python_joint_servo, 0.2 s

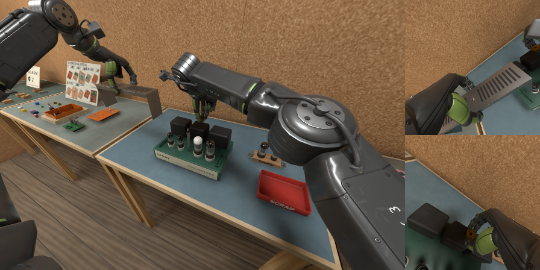R joints 111 -20 -95 40 -103 87 -107, 575 145 173, -1 -1 -100, 97 -24 -1, 20, tips 16 31 124, 23 67 125, 6 65 126, -10 43 56, -22 42 51. L joints 130 60 -99 69 100 -83 0, 533 429 283, 0 0 -100, -98 18 0, 51, tips 15 -13 125, 24 -79 125, 6 -80 125, -10 -43 55, -22 -42 51. Torso joints 322. Camera 107 25 445, 78 19 -60, 24 -97 0
right.servo_j([1.946, -0.352, -1.656, 0.698, -1.795, 1.522, -1.872])
right.gripper.move(0.020)
right.move_thumb(0.016, 0.031, 0.124)
right.move_index(0.023, 0.067, 0.125)
right.move_middle(0.006, 0.065, 0.126)
right.move_ring(-0.010, 0.043, 0.056)
right.move_little(-0.022, 0.042, 0.051)
left.servo_j([2.261, 1.040, -1.734, 1.200, 1.741, -1.449, -0.002])
left.gripper.move(0.051)
left.move_thumb(0.015, -0.013, 0.125)
left.move_index(0.024, -0.079, 0.125)
left.move_middle(0.006, -0.080, 0.125)
left.move_ring(-0.010, -0.043, 0.055)
left.move_little(-0.022, -0.042, 0.051)
torso.move(0.322)

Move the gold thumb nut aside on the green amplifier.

right.servo_j([1.923, -0.346, -1.662, 0.714, -1.803, 1.481, -1.900])
right.gripper.move(0.005)
right.move_thumb(0.015, 0.046, 0.119)
right.move_index(0.023, 0.063, 0.124)
right.move_middle(0.006, 0.054, 0.121)
left.servo_j([2.262, 1.039, -1.734, 1.199, 1.741, -1.450, -0.001])
left.gripper.move(0.036)
left.move_thumb(0.016, -0.026, 0.123)
left.move_index(0.024, -0.071, 0.124)
left.move_middle(0.006, -0.074, 0.124)
left.move_ring(-0.011, -0.042, 0.056)
